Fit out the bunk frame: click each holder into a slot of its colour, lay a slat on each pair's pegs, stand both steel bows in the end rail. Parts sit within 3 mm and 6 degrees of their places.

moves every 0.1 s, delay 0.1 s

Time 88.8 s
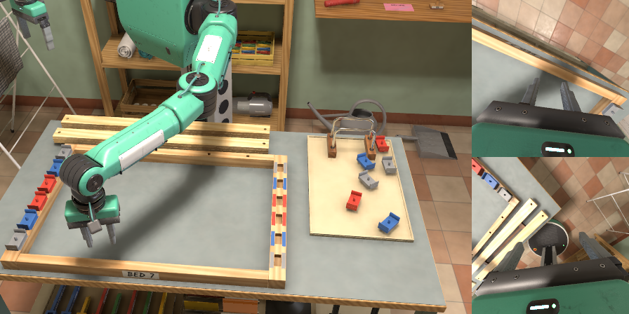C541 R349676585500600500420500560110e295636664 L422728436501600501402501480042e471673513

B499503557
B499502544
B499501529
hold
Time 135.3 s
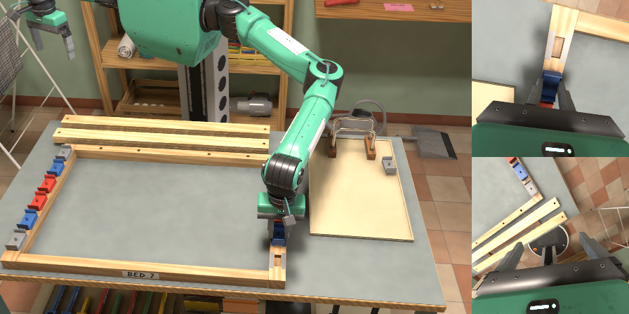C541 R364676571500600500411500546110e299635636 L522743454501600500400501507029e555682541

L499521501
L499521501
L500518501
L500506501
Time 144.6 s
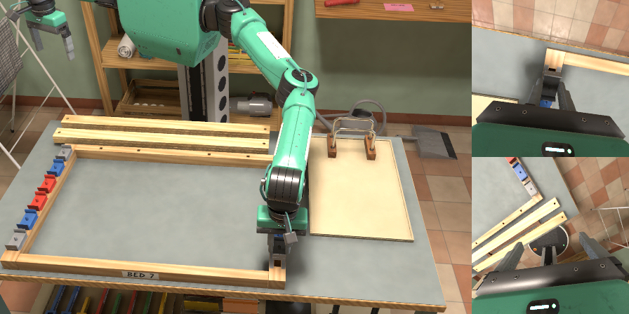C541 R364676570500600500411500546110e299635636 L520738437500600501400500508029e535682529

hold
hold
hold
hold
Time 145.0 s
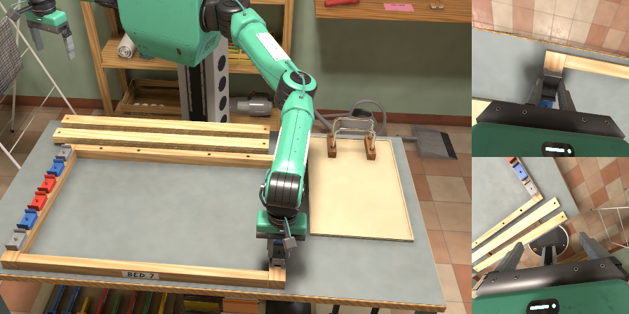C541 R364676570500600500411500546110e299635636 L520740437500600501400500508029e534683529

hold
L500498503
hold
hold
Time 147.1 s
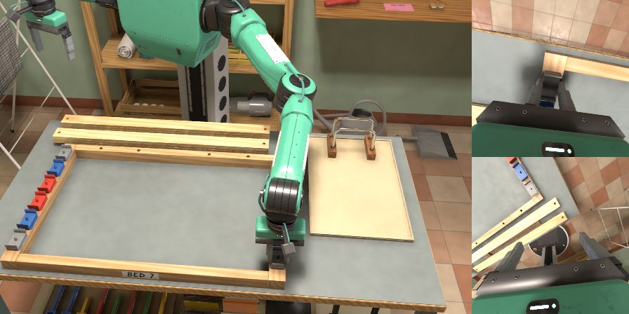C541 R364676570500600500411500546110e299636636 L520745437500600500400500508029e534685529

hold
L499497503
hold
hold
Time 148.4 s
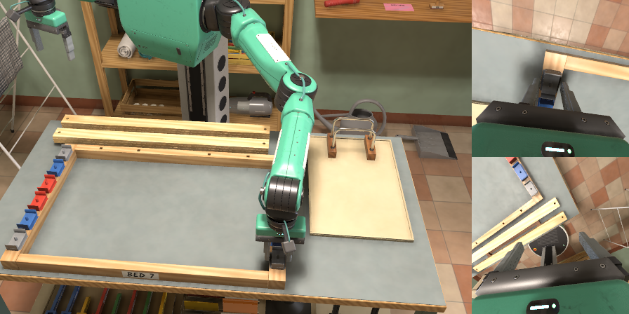C541 R364676570500600500411500546110e299635636 L520742437500600500400500508042e535684530

L482472527500510500500
L475481538500514500500
L470492544500516500500
L466498547500517500500
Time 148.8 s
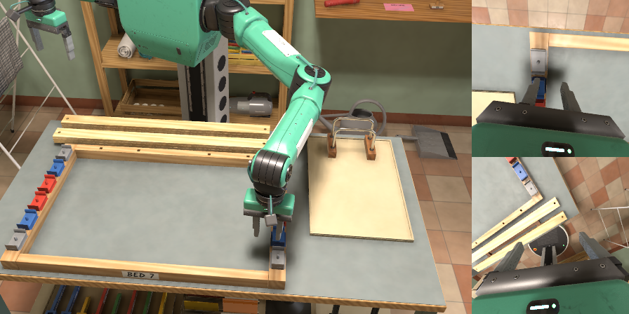C541 R364676571500600500411500546110e299635636 L511733450501600500403501526042e548682536

L466499547501517500515
L467499547501517500500
L467499548501517501500
L467499548501517501500
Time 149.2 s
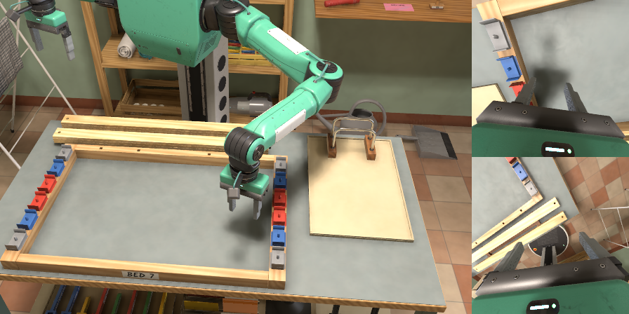C541 R364676570500600500411500546110e299635636 L499733467501600500411501546057e554682541

L467499547501517500500
L466499547501518500500
L466499547501518501500
L466500547500517501500
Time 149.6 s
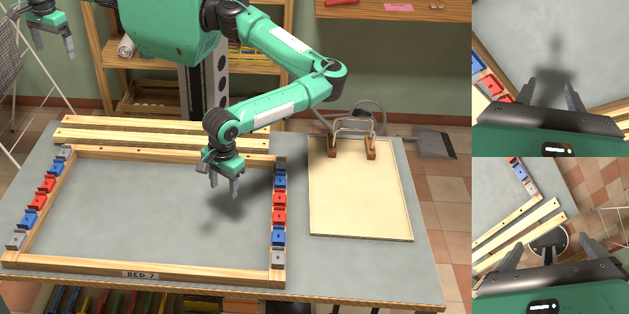C541 R364676570500600500411500546110e299635636 L485733486501600500426501567057e557682543

L467500547500517500500
L467499547501517500500e491501493
L467499547501517500500
L467499546501517501500
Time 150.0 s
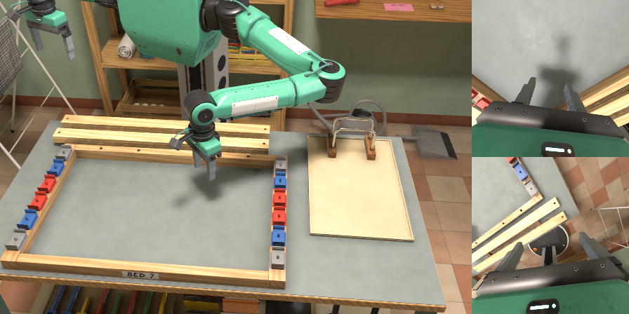C541 R364676570500600500411500546110e299635636 L471733505501600500444501583057e556683543

L467499546501517500500
L467499546500517500500
L467499546500517500500
L468499547501517500500
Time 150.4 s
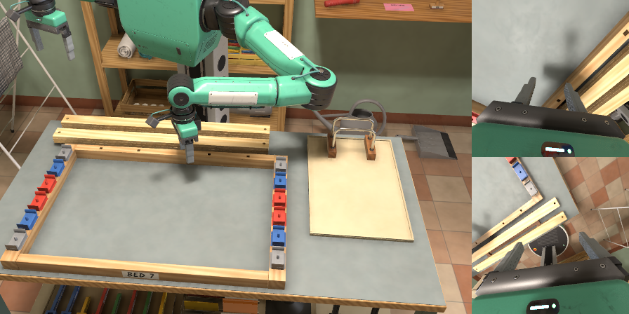C541 R364676570500600500411500546110e299635636 L457733523501600499466501594057e550685538

L468499546501517500500e469508483
L468500546500517500500e464507482
L468500545500517500500e459507482
L470504542500516501500
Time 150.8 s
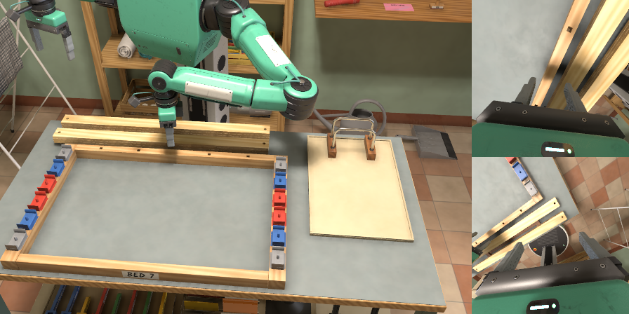C541 R364676570500600500411500546110e299636636 L442733545501600499494501600057e532689529

L474510537501514501500
L483515525501509500500
L492516513500504500500
L498510504
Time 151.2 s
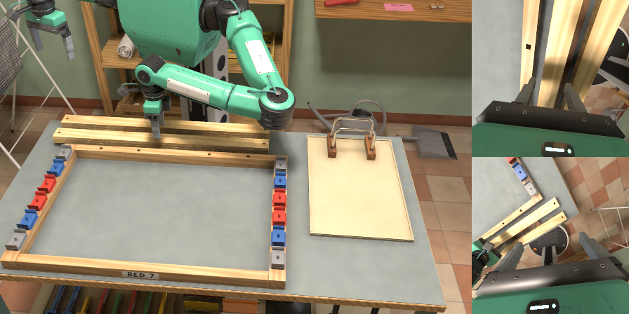C541 R364676570500600500411500546110e299636636 L434738555501600500508500600057e522693526

L500504502
hold
hold
hold
hold
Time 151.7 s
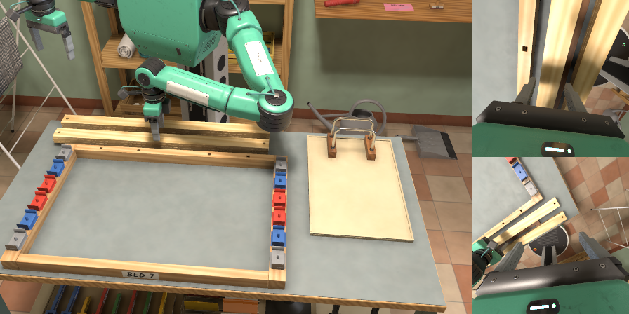C541 R364676570500600500411500546110e299636636 L434740556500600500508500600057e521695527

hold
L501500500
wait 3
L501506501
L501512501
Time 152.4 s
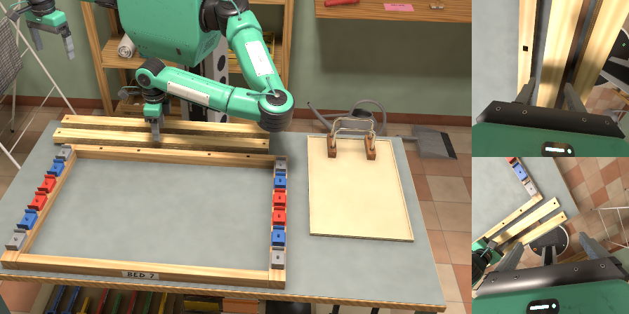C541 R364676570500600500411500546110e299636636 L434740555500600500508500600057e521696527

L501513501
L500510501
hold
L500501501
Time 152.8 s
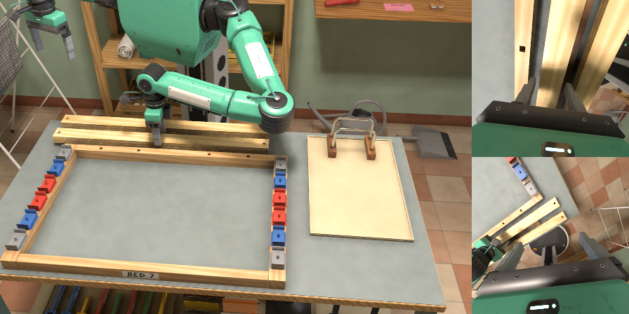C541 R364676570500600500411500546110e299636636 L434745555500600500508500600057e522698528

hold
L501499501500501500460
L501499501500501500460
L500499501500500500460
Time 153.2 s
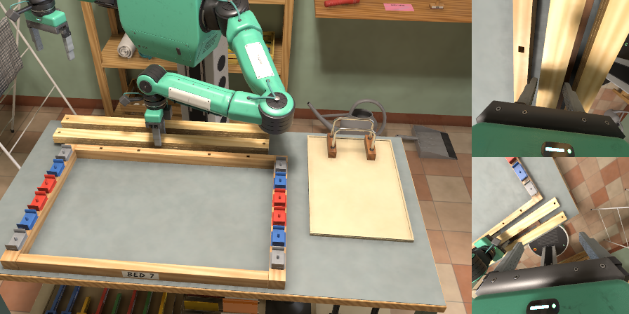C541 R364676570500600500411500546110e299636636 L434745555500600500509500600045e522698528

L500500501500500500490
L500500501500500500490
L500500501500500500490
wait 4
L500488497
L500476491
L501472475
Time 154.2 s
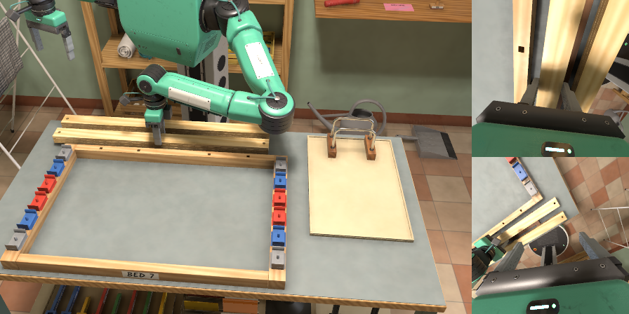C541 R364676570500600500411500546110e299636636 L434742554500600500509500600044e522695527

L502476459
L502485447
L502493444
L502498443
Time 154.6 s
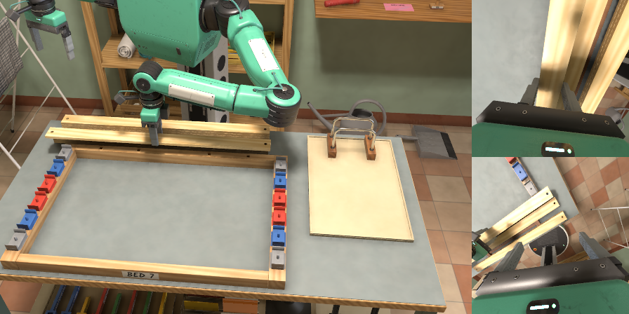C541 R364676570500600500411500546110e299636636 L435735536500600501509499600044e527690527

L502499443
L502499442499499500500
L502499442e495494497
L502499443e489492495
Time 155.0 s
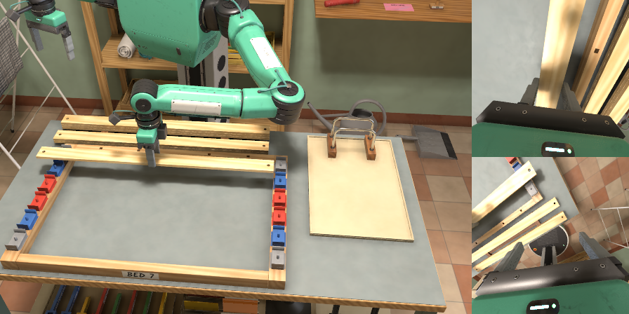C541 R364676570500600500411500546110e299636636 L436735515500600501509499600044e527689527

L502499443e487496495
L501498442e482497494
L501499442
L501499443
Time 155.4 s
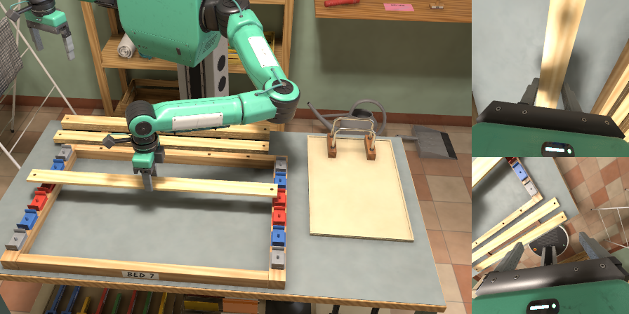C541 R364676570500600500411500546110e299635636 L437735491500600501509499600044e523687525

L502499443
L501498443
L501499443
L501500447
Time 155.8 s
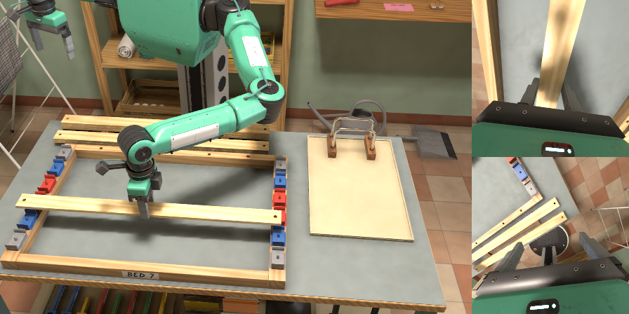C541 R364676570500600500411500546110e299635636 L438735466500600501509499600044e512685522

L501501452
L500504466
L500506480
L501505492
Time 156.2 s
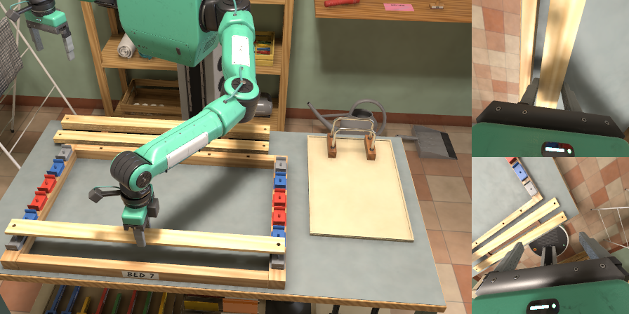C541 R364676570500600500411500546110e299635636 L438736446500600501508499600044e495682520

hold
hold
hold
hold
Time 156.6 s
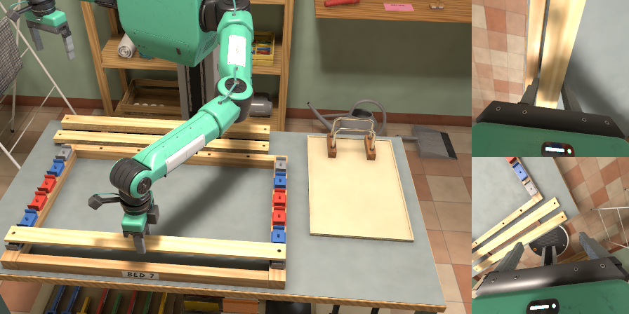C541 R364676570500600500411500546110e299635636 L438738444501600500508500600044e493682520

hold
L499498502
hold
L499498502
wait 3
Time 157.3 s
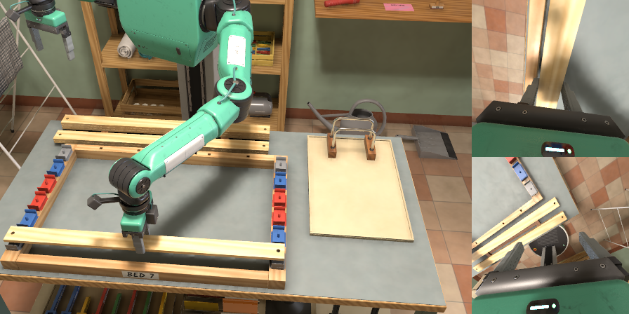C541 R364676570500600500411500546110e299635636 L438738444501600500508500600044e492682520

L500499502
L500501502
L500502502
L500503502
L500503502
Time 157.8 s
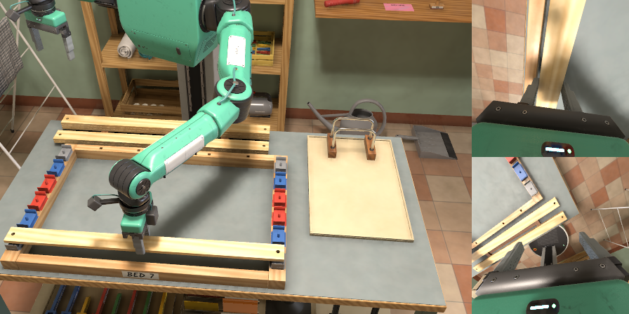C541 R364676570500600500411500546110e299635636 L438739444501600500508500600044e492683521

L500503502
L500503502
L501503502
L501503502
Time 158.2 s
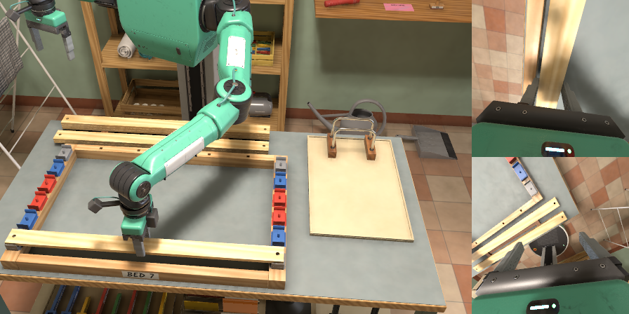C541 R364676570500600500411500546110e299635636 L438741444501600500509500600044e492684521

L500502501
L500501501
hold
hold
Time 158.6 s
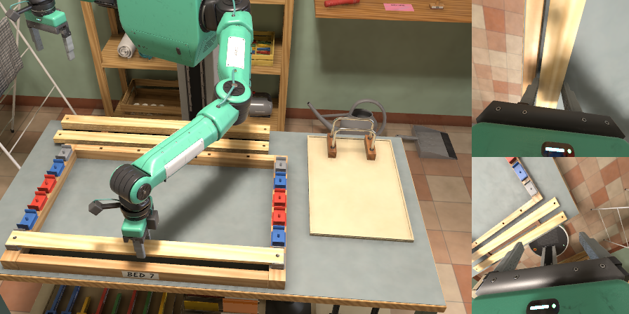C541 R364676570500600500411500546110e299635636 L438742444501600500508500600044e492684521

L500500502500500500512
hold
hold
hold
L501492502
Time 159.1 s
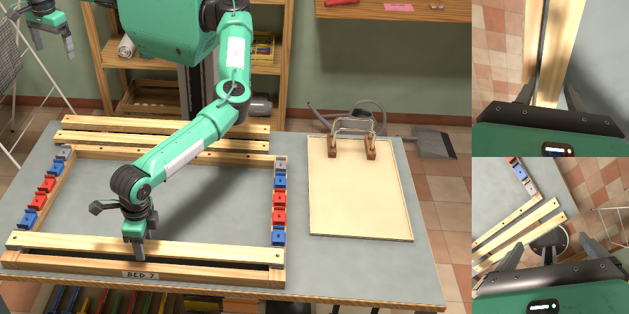C541 R364676570500600500411500546110e299635636 L438743444501600500508500600056e492684521

L501481502
L500475512
L499477531
L500485546
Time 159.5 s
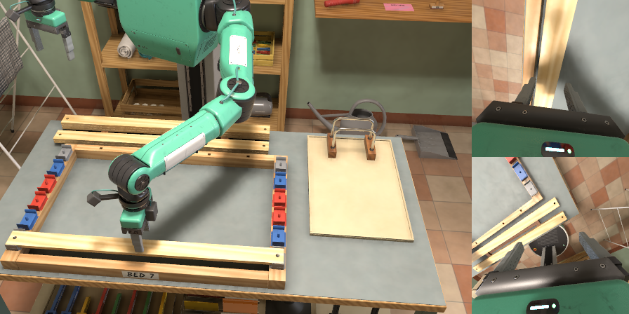C541 R364676570500600500411500546110e299635636 L437736447501600500508500600056e494682520

L500492553
L499498556
L499499557
L498500558
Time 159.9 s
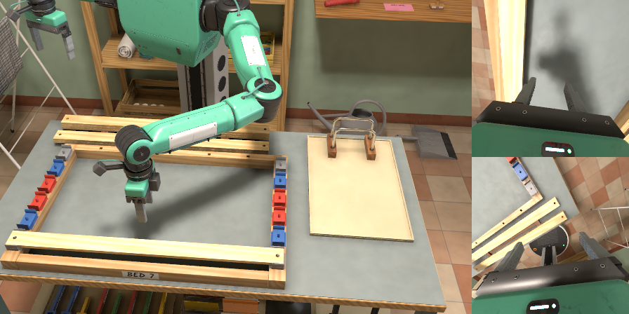C541 R364676570500600500411500546110e299635636 L437733469501600499509501600056e512684522

L498499558
L498499558
L499499557
L499500557
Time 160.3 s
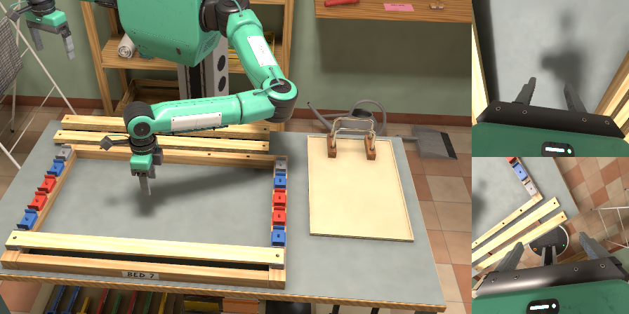C541 R364676570500600500411500546110e299635636 L436733495500600499508501600056e524686526

L498500557
L498500557
L498499557
L499500557
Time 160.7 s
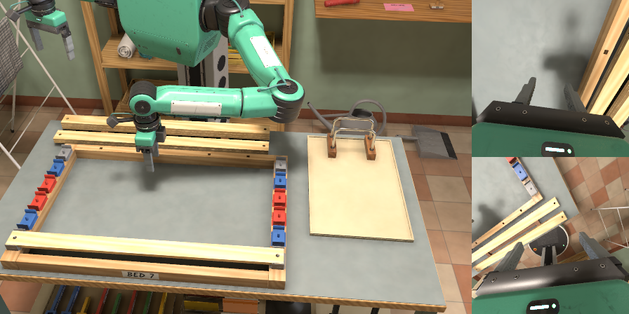C541 R364676570500600500411500546110e299635636 L435733515500600499508501600056e527688527

L499500557
L498500557
L498500557
L498505553e487506497
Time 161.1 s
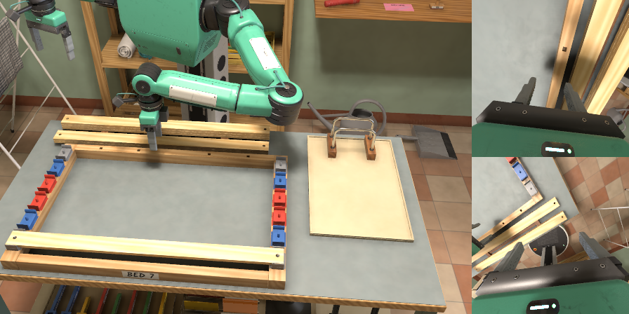C541 R364676570500600500411500546110e299635636 L434733541500600499508501600056e525691527

L499513546
L499517533
L500518518
L500513507
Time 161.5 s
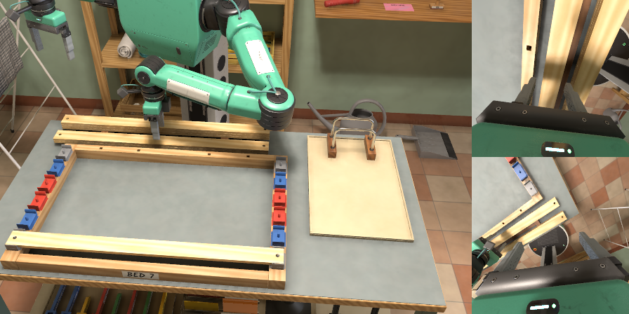C541 R364676571500600500411500546110e299635636 L434738555500600500508500600056e522694527

L500506502
hold
hold
hold
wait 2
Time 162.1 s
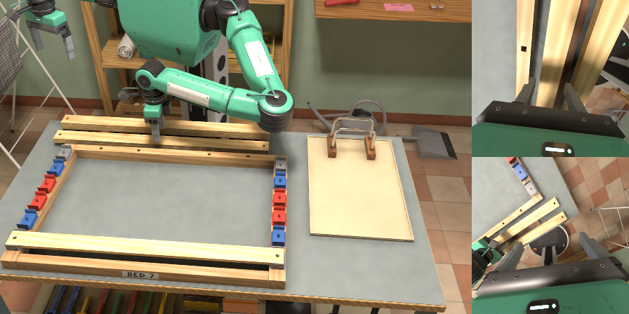C541 R364676570500600500411500546110e299635636 L434741556500600500508500600056e521696527

L501500500
hold
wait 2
L501506501
L501513501
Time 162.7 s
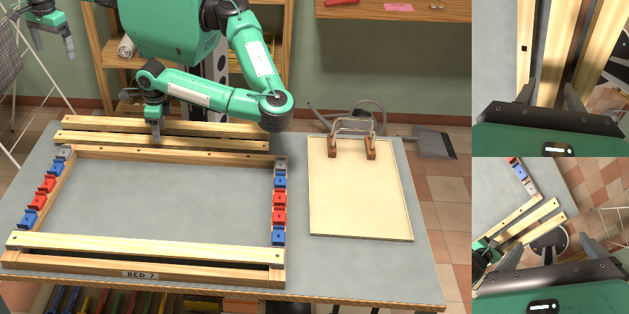C541 R364676570500600500411500546110e299635636 L434741555500600500508500600056e522696527

L501515501
L500513501
L500507501
L500502501
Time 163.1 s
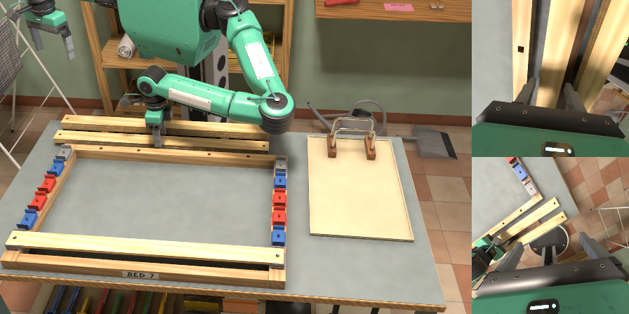C541 R364676570500600500411500546110e299635636 L434747555500600500509500600056e522698528

hold
L500499501500500500460
L500499501500500500460
L500499501500500500460
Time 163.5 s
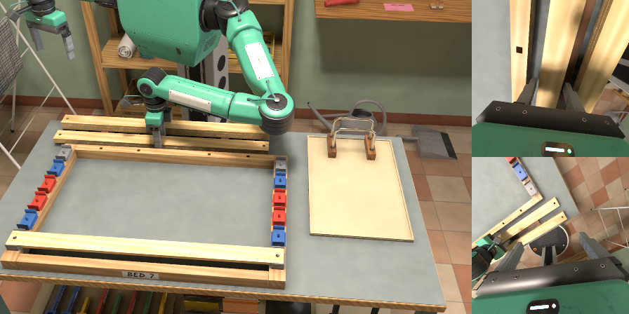C541 R364676570500600500411500546110e299635636 L434748556500600500509500600045e522699528

L500499501500500500490
L500499501500500500490
L500499501500500500490
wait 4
L501487499
L501475494
L501469480
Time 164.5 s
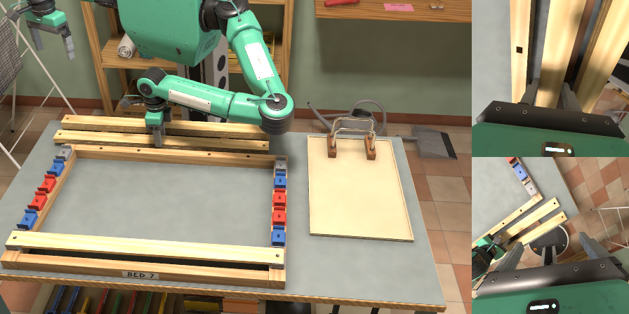C541 R364676570500600500411500546110e299635636 L434746555501600500509500600044e522698528

L502469465
L503479452
L503491447
L503498444
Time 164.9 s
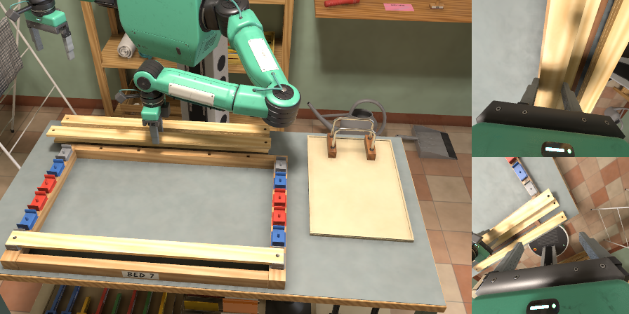C541 R364676571500600500411500546110e299635636 L435735542501600501509499600044e526691527

L503499444
L503499444
L503499444
L503499444e493493496
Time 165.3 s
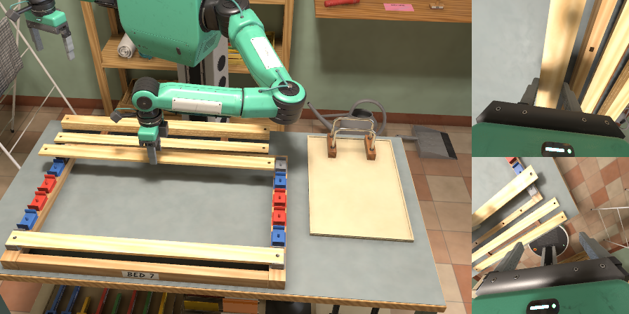C541 R364676570500600500411500546110e299635636 L436735518500600501509499600044e528689528

L503499444
L503498444
L503498444
L503499444
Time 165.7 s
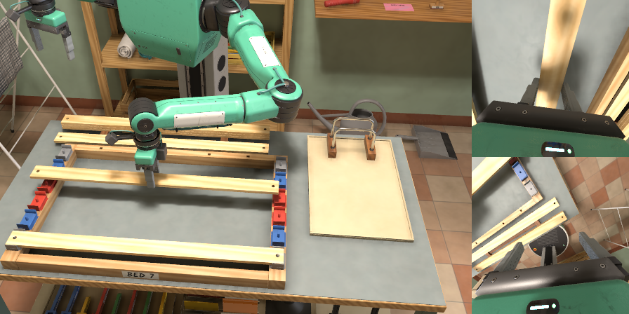C541 R364676570500600500411500546110e299635636 L438735491500600501509499600044e523686525

L502499445
L502500448
L502502454
L501505467
